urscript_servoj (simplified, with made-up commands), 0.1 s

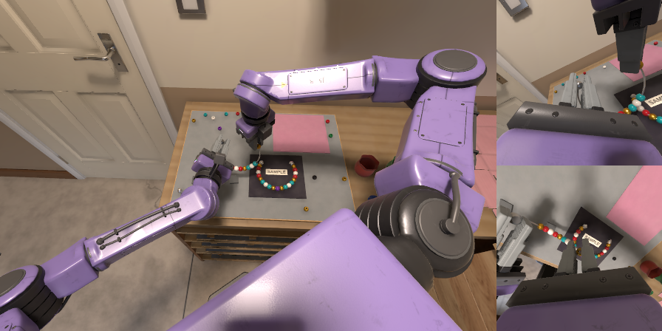R joints 103 67 68 120 54 96 16, 444 -278 965, 6 -8 -99, 14 -99 9, 14. L joints 59 12 84 97 -43 53 46, 494 -193 972, 72 -68 -14, -63 -56 -54, 13. Torso joints 802. Base. Head -32 58. Camera 109 -37 1503, 44 -28 -85, -54 -84 0
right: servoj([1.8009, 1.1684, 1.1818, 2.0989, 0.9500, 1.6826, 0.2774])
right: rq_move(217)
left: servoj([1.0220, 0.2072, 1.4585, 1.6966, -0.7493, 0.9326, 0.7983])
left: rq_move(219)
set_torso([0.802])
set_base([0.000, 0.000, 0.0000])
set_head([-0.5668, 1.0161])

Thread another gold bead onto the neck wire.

right: servoj([1.7792, 1.2137, 1.1872, 2.1269, 0.9510, 1.6267, 0.3106])
right: rq_move(254)
left: servoj([1.0216, 0.2076, 1.4589, 1.6969, -0.7497, 0.9324, 0.7993])
left: rq_move(255)
